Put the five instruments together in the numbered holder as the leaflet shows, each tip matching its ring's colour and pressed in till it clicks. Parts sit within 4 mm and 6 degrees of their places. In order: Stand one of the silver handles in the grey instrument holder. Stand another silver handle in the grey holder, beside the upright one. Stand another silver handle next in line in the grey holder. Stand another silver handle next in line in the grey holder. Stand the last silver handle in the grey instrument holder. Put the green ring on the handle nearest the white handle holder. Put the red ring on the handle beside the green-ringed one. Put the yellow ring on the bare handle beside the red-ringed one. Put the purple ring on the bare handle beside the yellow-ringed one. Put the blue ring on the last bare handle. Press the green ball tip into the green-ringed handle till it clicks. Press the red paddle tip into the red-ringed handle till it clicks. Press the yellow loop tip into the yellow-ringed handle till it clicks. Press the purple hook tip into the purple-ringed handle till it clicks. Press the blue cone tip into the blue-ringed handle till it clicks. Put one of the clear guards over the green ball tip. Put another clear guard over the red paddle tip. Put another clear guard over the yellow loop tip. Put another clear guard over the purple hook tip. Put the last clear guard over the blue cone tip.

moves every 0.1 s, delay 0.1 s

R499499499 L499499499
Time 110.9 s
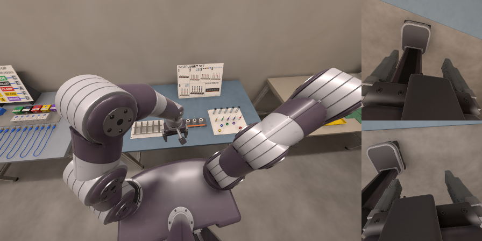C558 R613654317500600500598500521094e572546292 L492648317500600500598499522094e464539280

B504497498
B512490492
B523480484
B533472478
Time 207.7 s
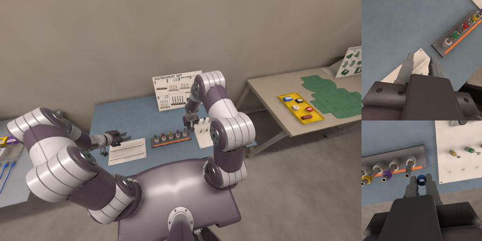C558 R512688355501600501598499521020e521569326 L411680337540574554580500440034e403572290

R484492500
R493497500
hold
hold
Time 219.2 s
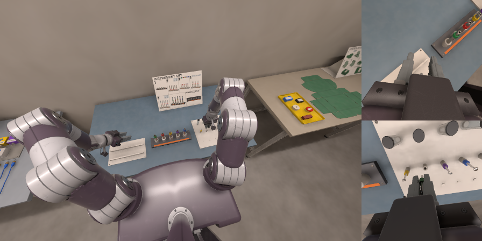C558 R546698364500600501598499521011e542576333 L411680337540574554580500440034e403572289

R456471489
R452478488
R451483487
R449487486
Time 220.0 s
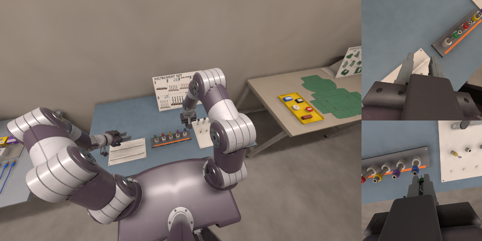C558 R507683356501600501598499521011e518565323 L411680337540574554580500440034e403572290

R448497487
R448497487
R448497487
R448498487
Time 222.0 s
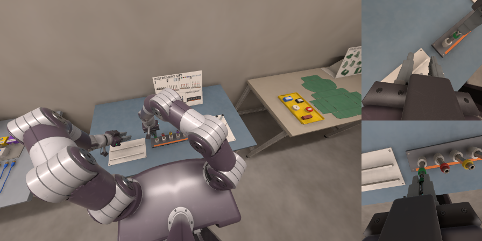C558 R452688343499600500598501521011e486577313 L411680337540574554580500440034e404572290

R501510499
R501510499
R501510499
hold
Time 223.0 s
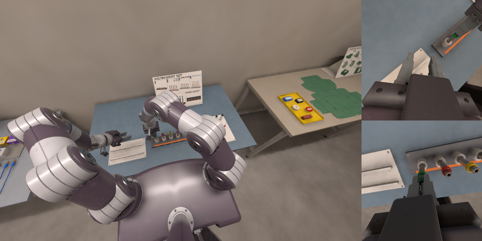C558 R452691343499600501598501521011e485580315 L411680337540574554580500440034e403572290

R501494499
R501494499
hold
hold
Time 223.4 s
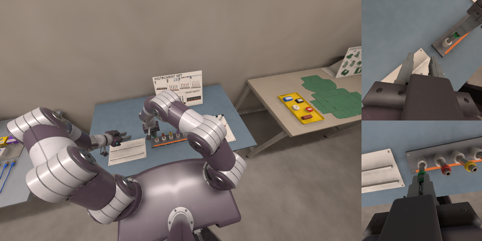C558 R452690343499600501598501521011e486579314 L411680337540574554580500440034e404572289

hold
R501502499
R501504499500500500519
hold
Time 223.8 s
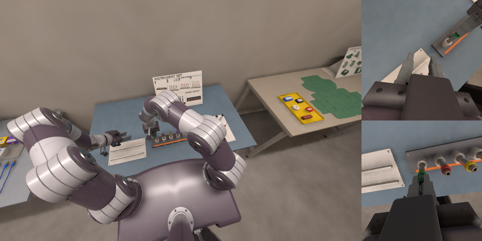C558 R452691343499600501598500521011e486579314 L411680337540574554580500440034e404572290

hold
hold
hold
hold
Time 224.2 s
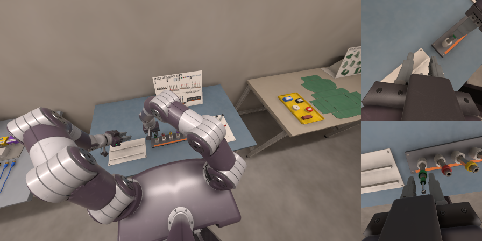C558 R452691343499600501598500521030e485580314 L411680337540574554580500440034e404572290

hold
hold
R502499499
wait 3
R501493500
R501484500
R502471499
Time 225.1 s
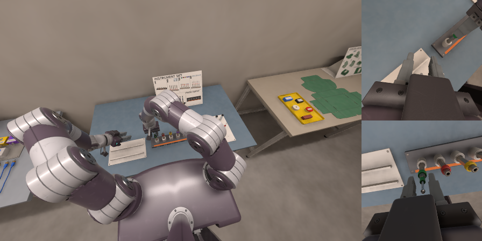C558 R452689343499600501598500521030e486577313 L411680337541574554580500440034e404572289

R504461499
R512457502
R523458505
R537468508
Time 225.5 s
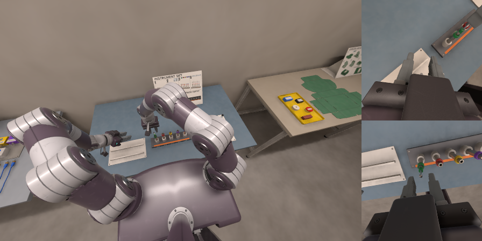C558 R454675343499600501598501521030e491568311 L411680337541574554580500440034e404572290

R548482511
R553495512
R553503511
R553508511
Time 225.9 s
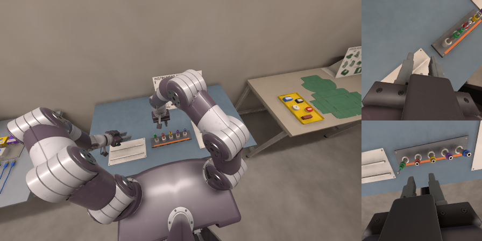C558 R473666348499600501598501521030e503558311 L411680337541574554580500440034e403572290

R553510511
R554511511
R554511511
R553511512
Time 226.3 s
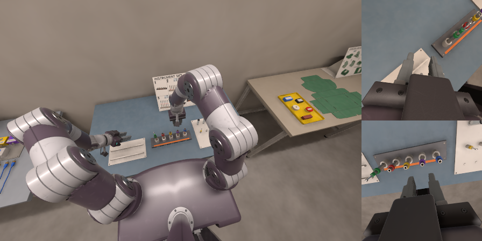C558 R495671353499600500598501521030e514558315 L411680337541574554580500440034e403572290

R553511511
R554511511
R554511511
R553511511
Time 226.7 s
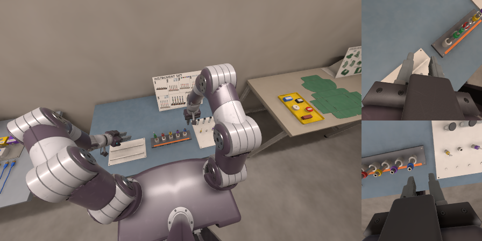C558 R518675358499600500598501521030e526560321 L411680337541574554580500440034e403572290

R553511511500500499500
R552511511
R552511511
R553511511
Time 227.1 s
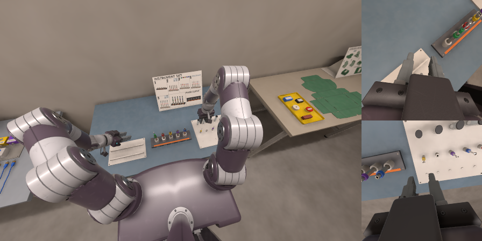C558 R540680363499600500598501522030e539564326 L411680337540574554580500440034e403572289

R552511511
R553512511
R552512511
R551515511
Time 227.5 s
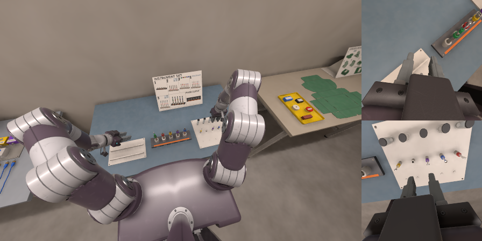C558 R563685368499600500598501521030e553571330 L411680337540574554580500440034e403572289

R550518511
R544523509
R536526508
R523523504
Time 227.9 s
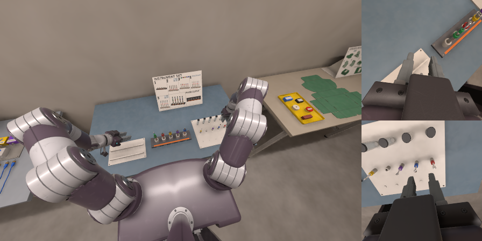C558 R584693373499600500598501521030e566583333 L411680337540574554580500440034e403572289

R510517501
R503508499
hold
hold
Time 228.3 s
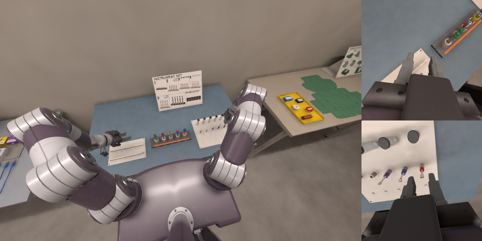C558 R590701374500600500598500521030e570591334 L411680337540574554580500440034e403572289

hold
hold
hold
R499499500
R498499499
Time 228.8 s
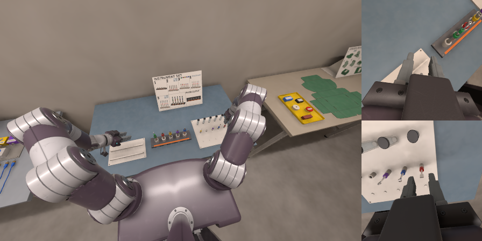C558 R590701374500600500598500521030e569591334 L411680337540574554580500440034e403572289

hold
hold
hold
R500506500
R500513500
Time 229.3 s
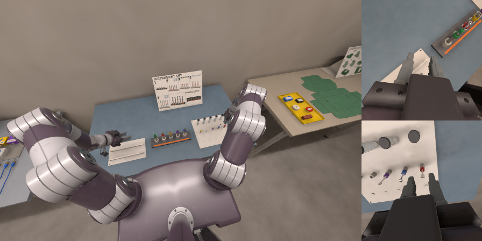C558 R589701374500600500598500521030e569590335 L411680337540574554580500440034e403572289

R500523499
R500529499
R500525499
R500517499
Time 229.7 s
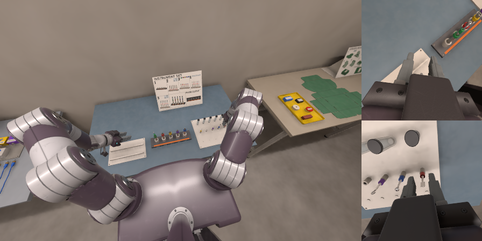C558 R590711374500600500598500521030e570599336 L411680337540574554580500440034e403572289

R500508499
hold
hold
R500499499500500500470
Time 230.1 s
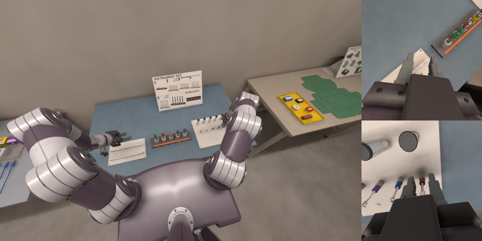C558 R590716374500600500598500521030e570603337 L411680337540574554580500440034e403572289

hold
hold
hold
hold
hold
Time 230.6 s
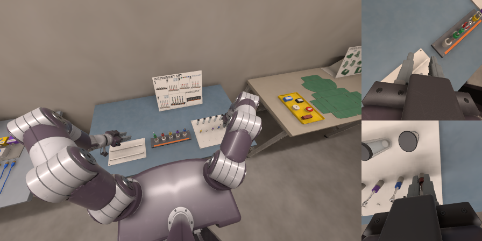C558 R590716374500600500598500521011e570603337 L411680337540574554580500440034e403572289

R500492499
R499484499
R496473498
R491465496
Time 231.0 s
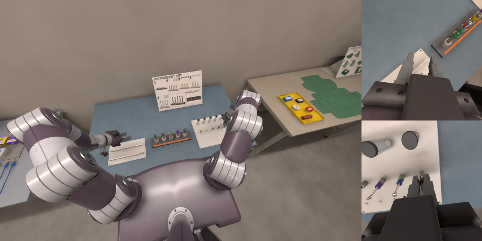C558 R589711374500600500598500521011e570600336 L411680337540574554580500440034e403572289

R479461494
R466465491
R456472489
R451480487
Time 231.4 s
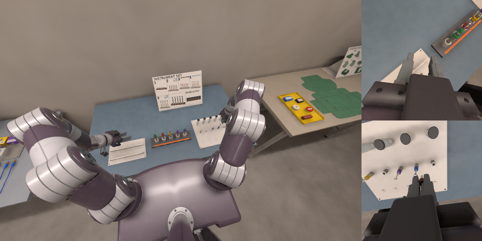C558 R578696372501600501598499521011e564584334 L411680337540574554580500440034e403572289

R449486487
R449490487
R448491487
R448492486
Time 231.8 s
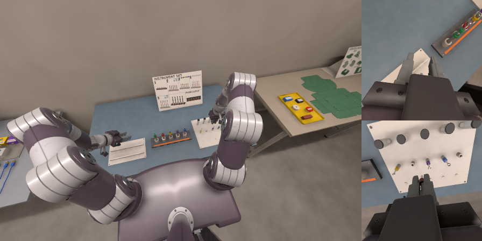C558 R556691367501600501598499521011e551574332 L411680337540574554580500440034e403572289

R448492486
R448492487
R448491487
R447491487
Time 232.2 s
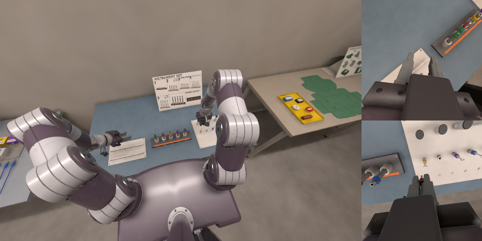C558 R534687362501600501598499521011e536569329 L411680337540574554580500440034e403572289

R448492487
R449492487
R448491487
R448491487
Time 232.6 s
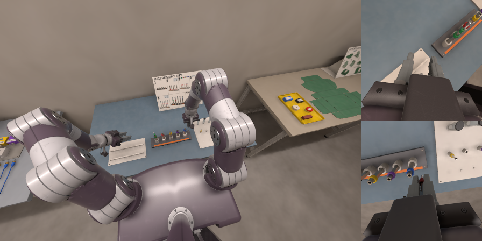C558 R511684356500600500598499521011e522566325 L411680337540574554580500440034e403572289

R448492487
R448493487
R448493487
R448494487
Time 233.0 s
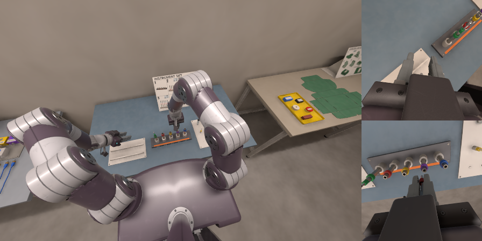C558 R488680351500600500598500521011e509565320 L411680337540574554580500440034e403572290

R451499488
R457504489
R471508493
R485509496
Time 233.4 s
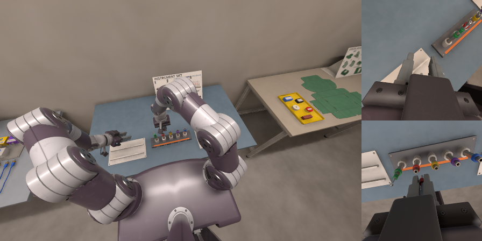C558 R468681347500600500598500521011e497568316 L411680337540574554580500440034e404572290

R495506498
hold
hold
hold
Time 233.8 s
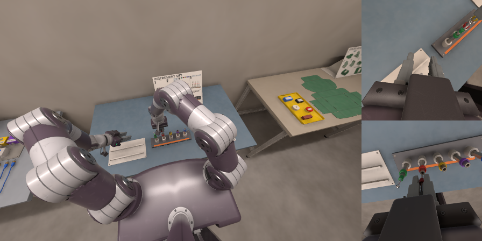C558 R465683346499600500598501521011e494571316 L411680337540574554580500440034e404572289

hold
hold
hold
R502499499
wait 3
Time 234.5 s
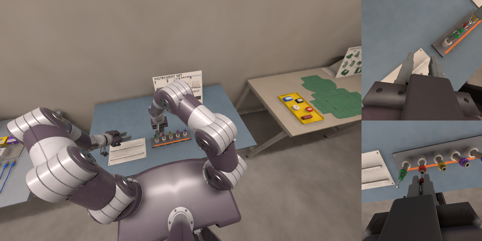C558 R466683346499600500598501521011e494571316 L411680337540574554580500440034e403572290

R502504500
R502508500
R501509500
R501508499
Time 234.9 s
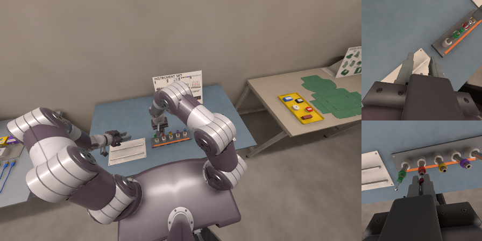C558 R466686347499600500598501521011e494572316 L411680337540574554580500440034e404572290

R501507499
R501508499
R501509499
R502510499
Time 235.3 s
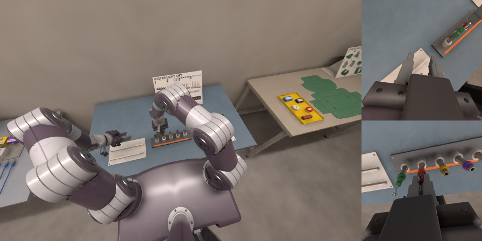C558 R466689347499600500598501521011e493575317 L411680337540574554580500440034e403572290

R501509499
R502510499
R502509499
hold
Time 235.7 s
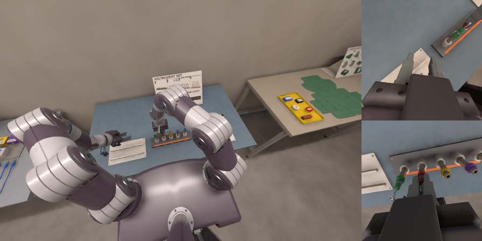C558 R465692347499600500598501521011e492577319 L411680337540574554580500440034e403572290

hold
R502503498
R502500498
R502497499
R502494499
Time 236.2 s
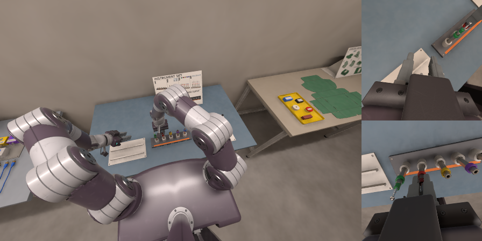C558 R466691347499600500598501521011e493577318 L411680337541574554580500440034e404572290

R501494499
hold
hold
hold
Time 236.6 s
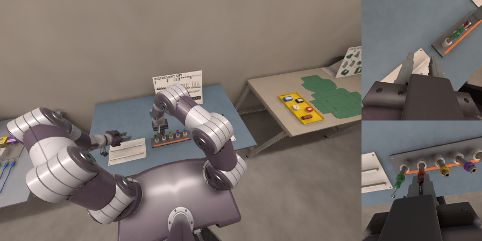C558 R466690347499600500598501521011e493576318 L411680337540574554580500440034e404572290

R501501499
R501503499500500500519
R501502499
hold
hold
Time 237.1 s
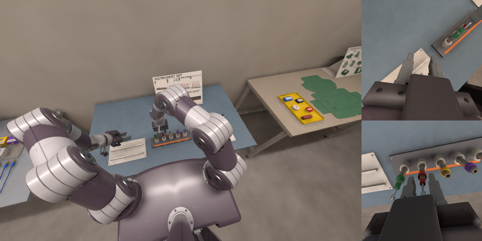C558 R466691346499600500598501521030e492577318 L411680337540574554580500440034e404572289

hold
hold
R502493499
R501485499
R501474500
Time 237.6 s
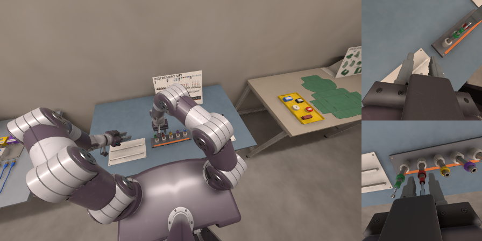C558 R466688346499600500598501521030e493574317 L411680337541574554580500440034e404572289

R502464500
R508456501
R516456502
R530472506
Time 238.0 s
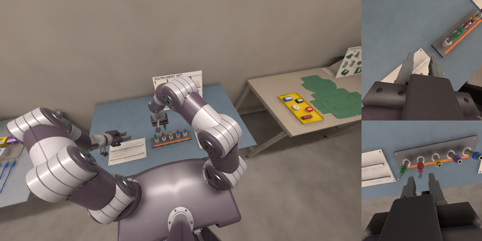C558 R468673347499600500598501521030e497565314 L411680337541574554580500440034e404572290

R542491509
R547508511
R548518511
R548523509
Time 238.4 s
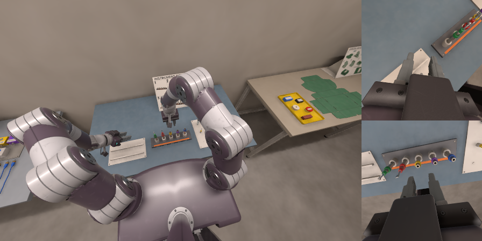C558 R487673352499600500598501522030e509560316 L411680337541574554580500440034e403572290

R547523509
R547523509
R548523509
R547523510501500499500
